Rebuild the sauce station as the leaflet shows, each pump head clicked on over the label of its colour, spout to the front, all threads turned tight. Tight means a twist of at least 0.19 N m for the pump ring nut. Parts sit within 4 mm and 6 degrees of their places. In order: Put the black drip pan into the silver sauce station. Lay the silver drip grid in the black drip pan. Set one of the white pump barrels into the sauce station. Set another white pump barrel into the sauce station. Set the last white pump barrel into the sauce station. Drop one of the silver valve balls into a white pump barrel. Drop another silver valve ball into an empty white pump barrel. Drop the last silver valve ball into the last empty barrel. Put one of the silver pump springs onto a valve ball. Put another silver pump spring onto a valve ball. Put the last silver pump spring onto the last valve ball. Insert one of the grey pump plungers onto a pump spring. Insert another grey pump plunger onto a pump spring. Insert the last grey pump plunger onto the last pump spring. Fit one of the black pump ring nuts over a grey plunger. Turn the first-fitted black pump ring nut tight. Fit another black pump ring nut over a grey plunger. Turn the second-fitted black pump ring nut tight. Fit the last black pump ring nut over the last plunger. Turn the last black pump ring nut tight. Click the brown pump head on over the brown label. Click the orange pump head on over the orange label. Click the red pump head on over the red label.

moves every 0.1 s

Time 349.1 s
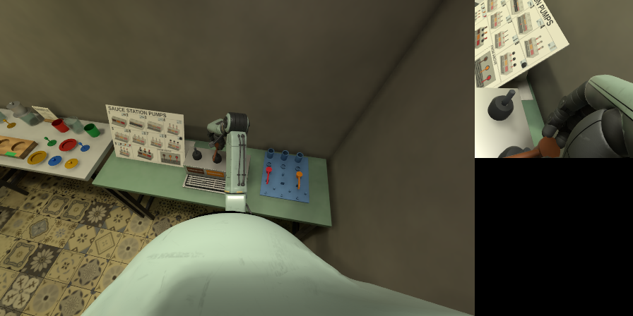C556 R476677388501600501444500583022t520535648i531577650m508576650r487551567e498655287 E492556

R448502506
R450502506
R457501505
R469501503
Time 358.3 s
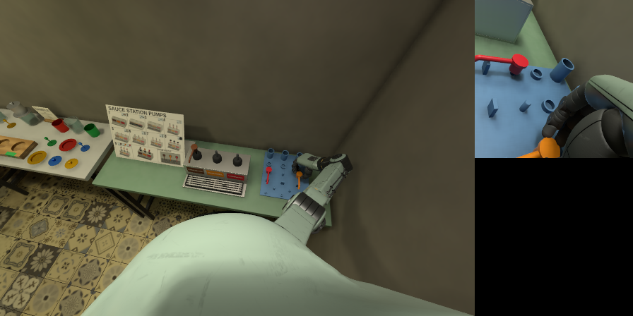C556 R582722375500600500443500582025t520534649i531578650m508578650r487548579e547638294 E492556

Ri498489496r500500496
Rt502526491i498486496m500485495r500500497
Rr500500497
Rr500500497
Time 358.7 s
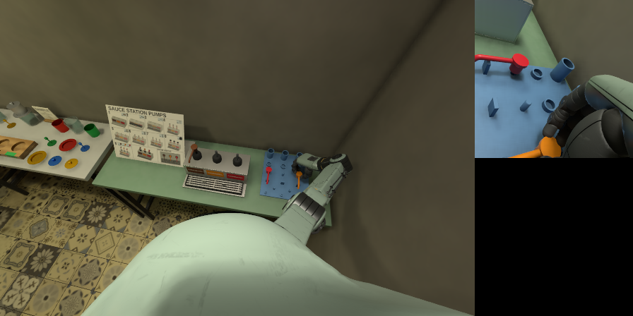C556 R582722374500600500443500582023t520536648i531578649m508578650r487549574e547638294 E492556

Rr500501497
R500494500
R500484500r500501497
R498476500
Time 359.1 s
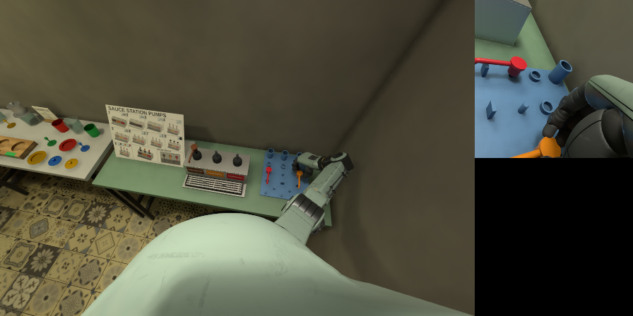C556 R582719374500600500443500582023t520536648i531578650m508578650r487550571e546639293 E492556

R494471500
R484471501500500500500r500501498
R471473503
R461476504
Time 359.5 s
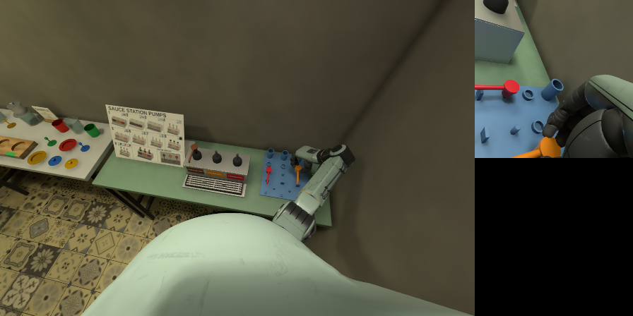C556 R577708375501600500443500583023t520536648i531578650m508578650r487550568e539645289 E492556

R457476505
R456475505500500501500
R456475505
R457475505
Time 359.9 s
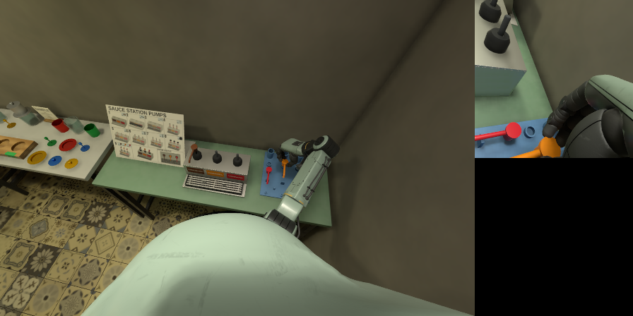C556 R559697377501600501444500583023t520536648i531578650m508578650r487551568e528651285 E492556

R456474505
R456475505
R456476505501500501500
R456477506
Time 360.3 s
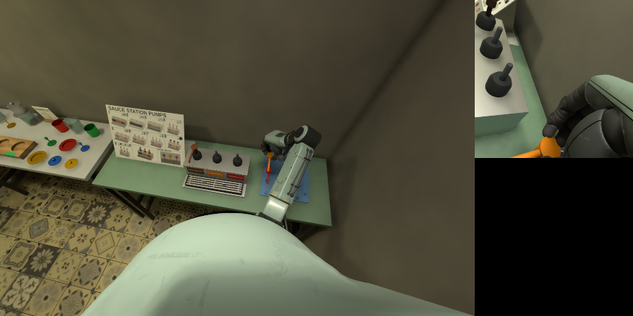C556 R537684380501600502444499583023t520536648i531578649m508578650r487551568e520654284 E492556

R454481505
R452485505
R451489506
R451494506
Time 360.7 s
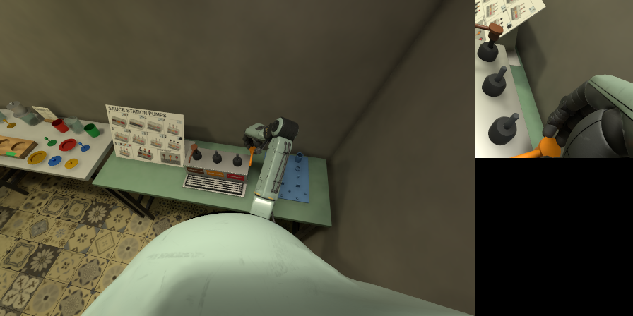C556 R516677382501600502444499583023t520536648i531578649m508578650r487551568e512655285 E492556

R450498505
R450501505501500501500
R450502506
R452503505
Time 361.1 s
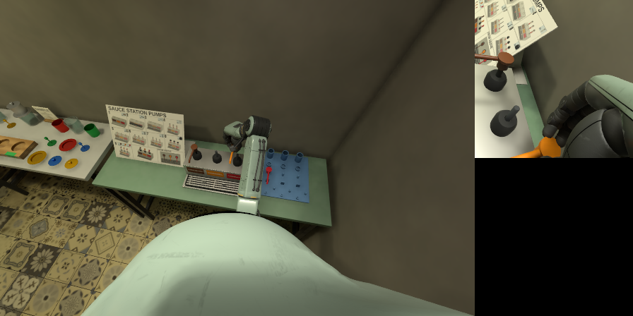C556 R494677385500600502444498583023t520536648i531578649m508578650r487551568e504656284 E492556

R454504505
R461503504501500501500
R472502503
R484501502
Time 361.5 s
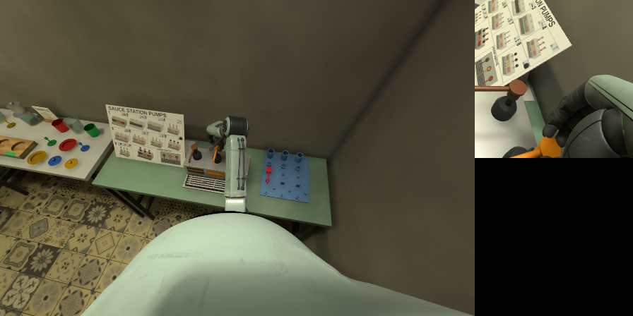C556 R477678387500600503444498583023t520536648i531578649m508578650r487551568e498657284 E492556

R494500500
hold
Rt501526491m499486494r500501500
hold
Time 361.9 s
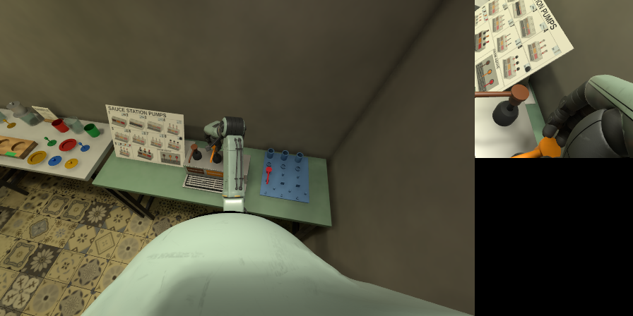C556 R475678387499600503444497583023t520536648i531578649m508578650r487551567e498657284 E492556

hold
R500502499501500500500
R501504499
R501506499501501499500
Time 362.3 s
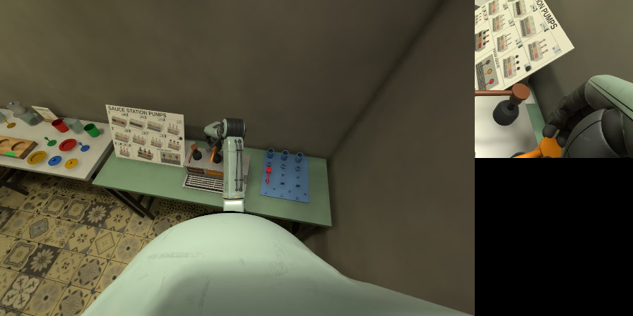C556 R475679386499600504444497583022t519536648i531578649m508578650r487552567e498657283 E492556

R500508499
R500510500501500500500
R500510500
R500511499
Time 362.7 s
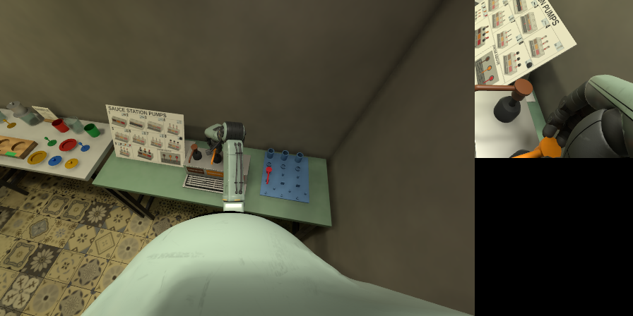C556 R475682387500600505444496583022t519536648i531577649m508578650r487552567e498658281 E492556

R500513500
R501515500
R501516500
R500512500t503527491
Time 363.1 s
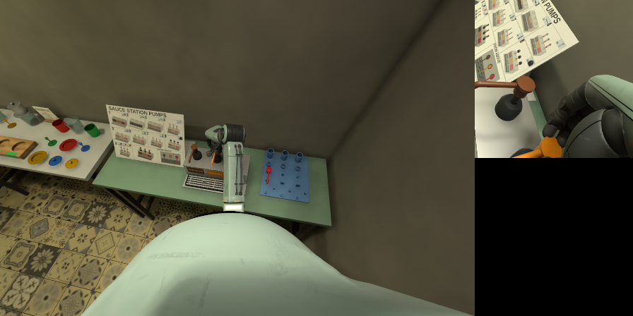C556 R475685387499600506444495583022t519536648i530577649m508577649r487552567e498658281 E492556

R500509500
R500503500
R500497500
R500491500
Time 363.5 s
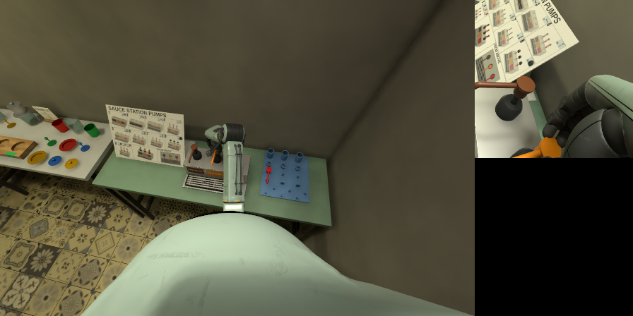C556 R475684386500600505444496583022t519536648i531577649m508577649r487552567e498658281 E492556

R500487500
R501489500
R500493500
hold
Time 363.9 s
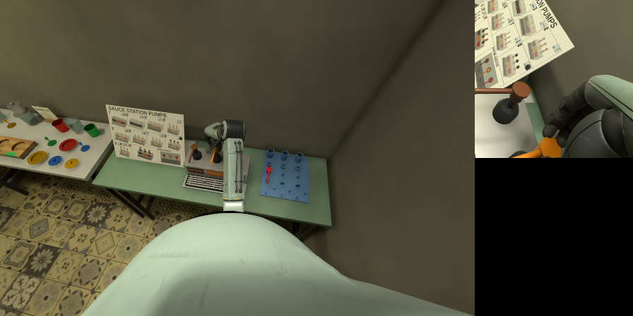C556 R475680386500600505444496583022t519536648i531577649m508577649r487552567e498657283 E492556

hold
hold
hold
R501504500
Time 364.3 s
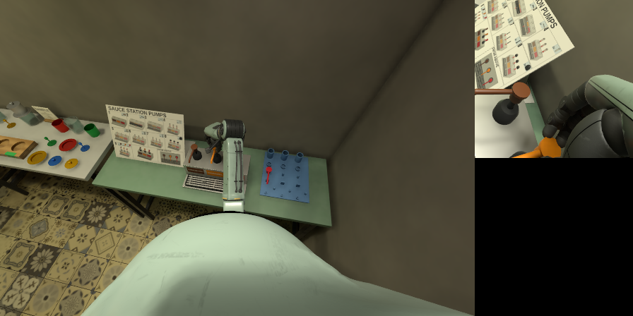C556 R475680386500600505444496583023t519536648i531577649m508578649r487552567e498657282 E492556

R501509500
R501511499
R500509499t502520493i499490497m500490496
Rt501507498i500497499m500496499
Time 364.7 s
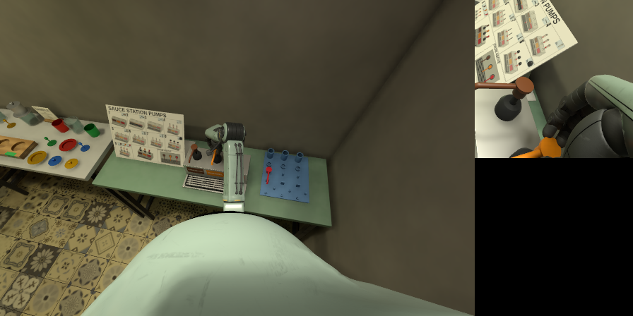C556 R475684386500600505444496583023t519536648i531577649m508578649r487552567e498658281 E492556

R500501500t500499500i500501500m500501500
hold
R500499500i499501500m500501500
R500498500t500500499i500501500m500501500
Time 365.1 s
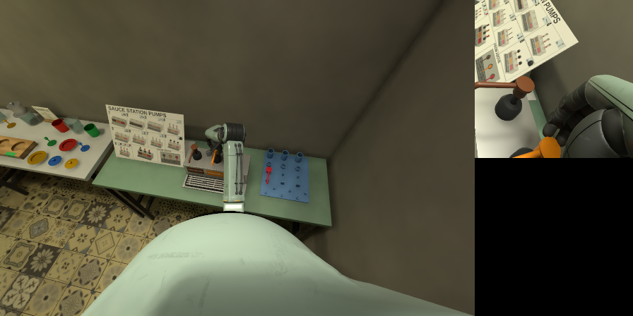C556 R475684386500600505444496583027t519534648i531579650m508579650r487552567e498658281 E492556

R500497500t500498500i500503500m500503500
R500489500t500492500i500507500m500507500r500499503
R502481500t500490501i500510500m500509500r500499506
R511480499t500493500i500506500m500506500r500499506
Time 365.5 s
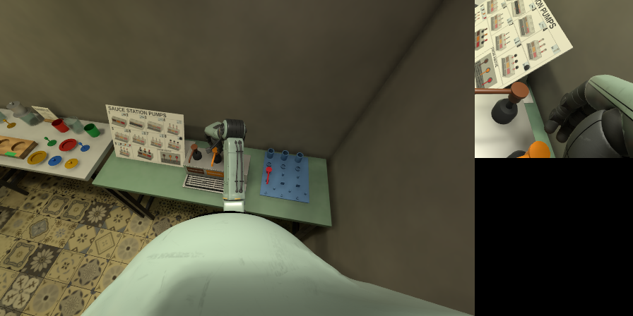C556 R476679386500600505444496583040t519527648i531586650m508586650r487551570e498657282 E492556

R522484499499500500500t500497500r500499507
R535492498r500499506
R545500498m501500500r500498505
R549505498499500500500
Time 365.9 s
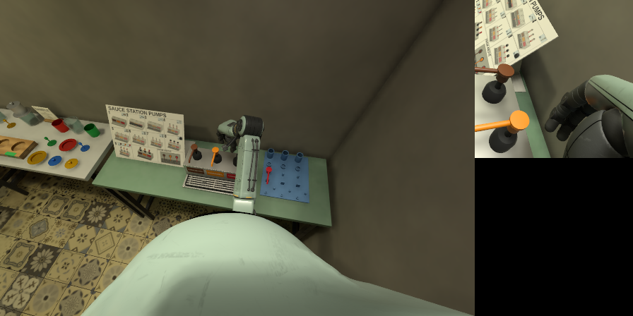C556 R490675385500600505444496583045t519524648i531589650m508588650r487549578e503657284 E492556

R549506498
R548509498499499499500
R547513498498499499500
R544518498
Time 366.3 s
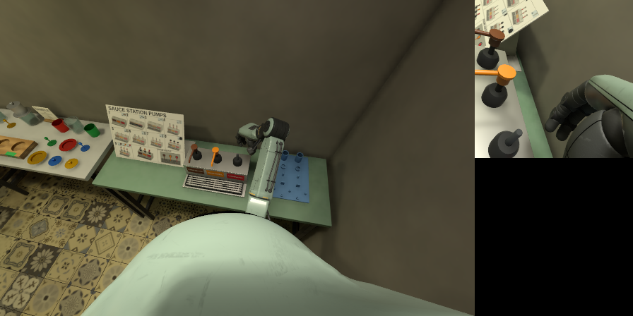C556 R512679384500600503443498582045t519524648i531589650m509588650r487548579e511656285 E492556

R542524498
R538530498499500500500
R534534498
R531537499
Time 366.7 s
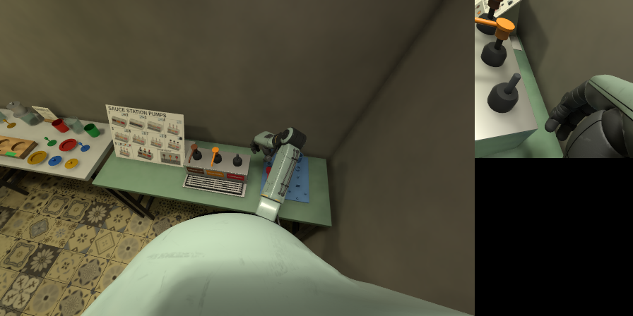C556 R529692384499600501443498582045t519524648i531589650m509588650r487548579e517655284 E492556

R529538499499500499500
R527537499
R524533499
R518525499
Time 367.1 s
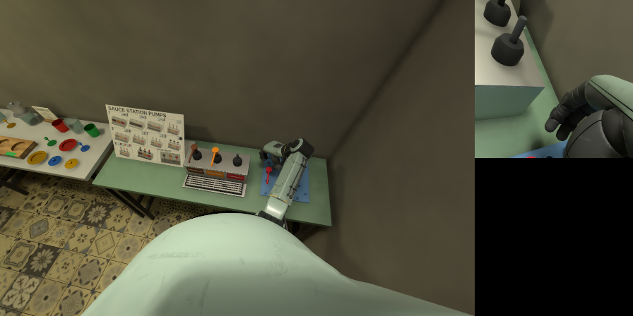C556 R541708383499600500443500582045t519524648i531589650m509588650r487548579e521653285 E492556

R511516499
R505507499
hold
R500500500
hold
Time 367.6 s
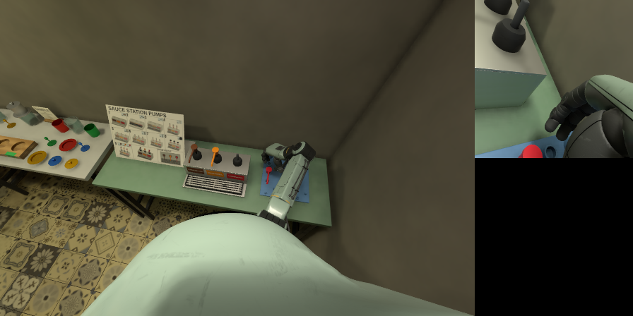C556 R544713383500600500443500582045t519524648i531589650m509588650r487548579e523653286 E492556

R499501500
R498506499
R497512497499500499500
R497516497
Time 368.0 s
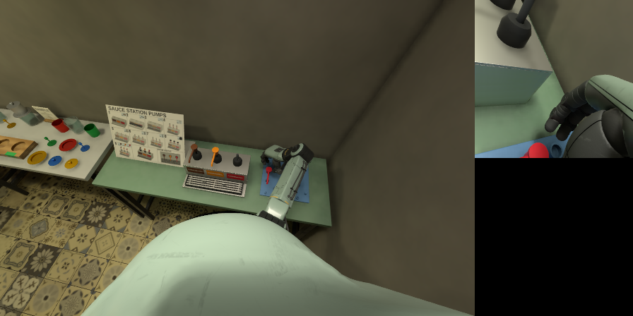C556 R543716382501600500443501582045t519524648i531589650m509588650r487548579e522653286 E492556

R498517499
R499516499
R500511500
R500505500
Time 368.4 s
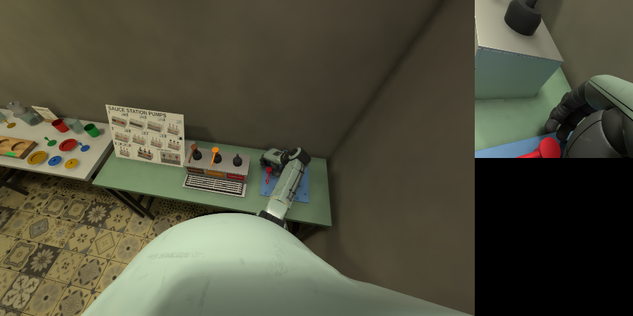C556 R543722382501600499443501582045t519524648i531589650m509588650r487548579e522653286 E492556

R500501500
hold
Rt500503500i500497500m500496500
Rt500506500i500494500m500493500
Rt500509500i500491500m500490500
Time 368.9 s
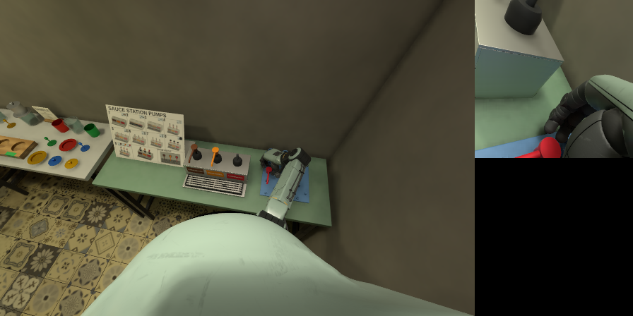C556 R543723382501600500443501582037t519528648i531584650m509583650r487548579e522653286 E492556

Rt500510500i500490500m500489500
R500500500t500510500i500489500m500495500
Rt500498500i500496500m500500499
Rt500504498i499499499m499496498
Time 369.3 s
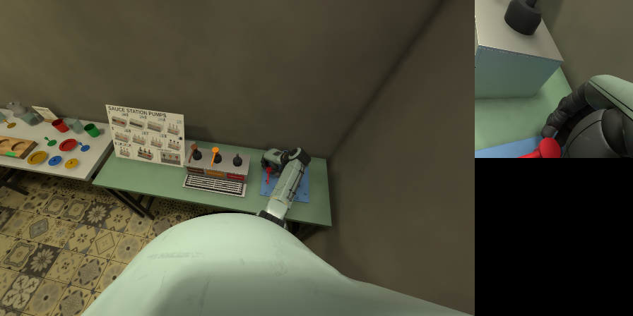C556 R543722382501600500443501582026t519533649i531577650m509578650r487548579e522653286 E492556

Rt502515496i499495498m499491497r500501497
Rt502522494i499492497m499489496r500500496
Rt502520495m500490497
Ri498491497m500489496r500500497
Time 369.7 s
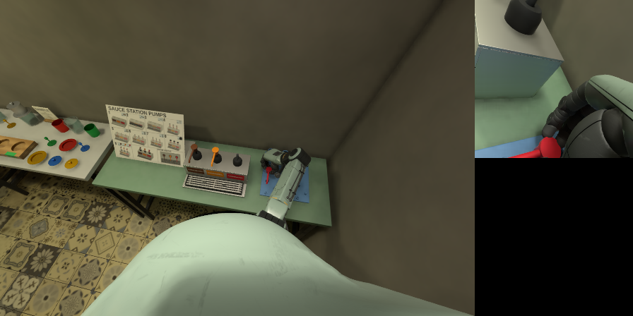C556 R543723382501600500443501582023t520534648i531577649m508577650r487548576e522653286 E492556

Rt501520494r500500497
Rr500500497
Ri499491498r500501497
Rt502521494r500501497
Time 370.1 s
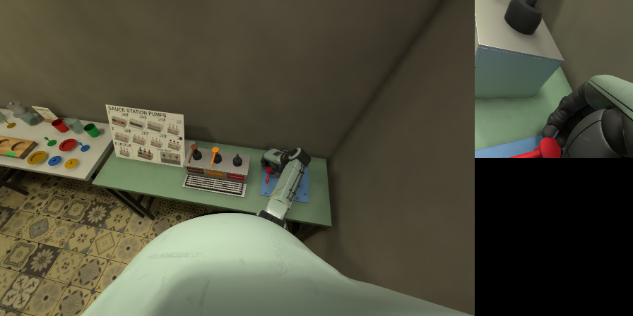C556 R543723382501600500443501582023t520534648i531577650m508577650r487549572e522653286 E492556

R500495500t502522493i499490497m499488496r500501497
R500485500i498489497r500501497
R499476500t502523493
R498471500m500488495r500501498
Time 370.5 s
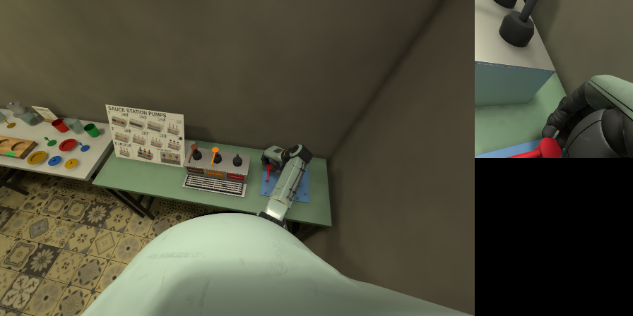C556 R542715382501600500443501582023t520535648i531577650m507576650r487550568e522653285 E492556

R492467500t502526491i498487496m500486494r500502499
R483463500t502527491
R477460500
R474459500
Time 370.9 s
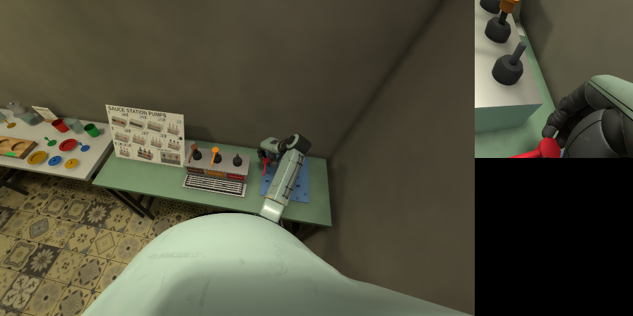C556 R535698382501600500443501582023t520535648i531576650m508576650r487552568e519655284 E492556

R472460500
R468463500500500501500
R464468500
R459474500
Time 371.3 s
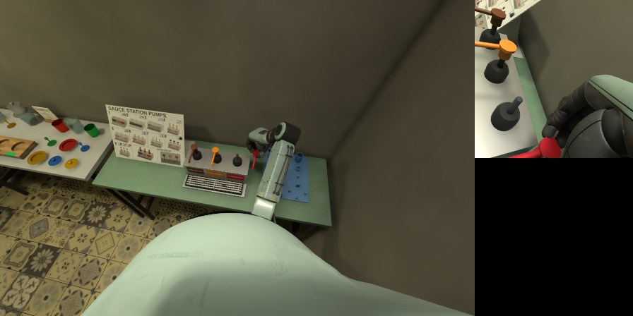C556 R520683382501600501443500582023t520535648i531576650m508576650r487552568e514656284 E492556

R457482500500500500500
R457489500
R464495500
R474499500501500501500
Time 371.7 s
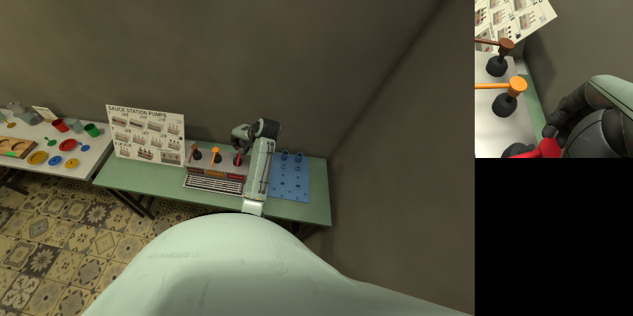C556 R503678382502600501444500583023t520535648i531576650m508576650r487552568e508657283 E492556

R485500500
hold
hold
hold
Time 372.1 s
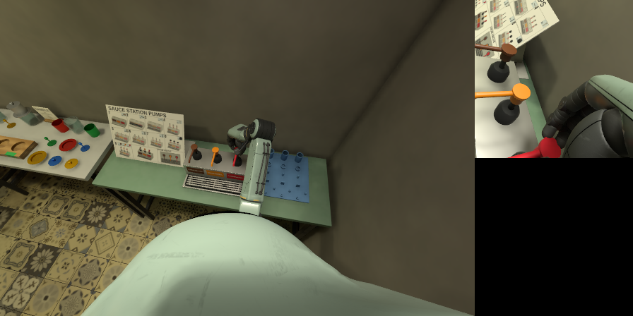C556 R501678382501600501444499583023t520535648i531576650m508576650r487552568e506657282 E492556

hold
R500501500
R500502500501499499500
R500503500502499499500
R500503500502499500500
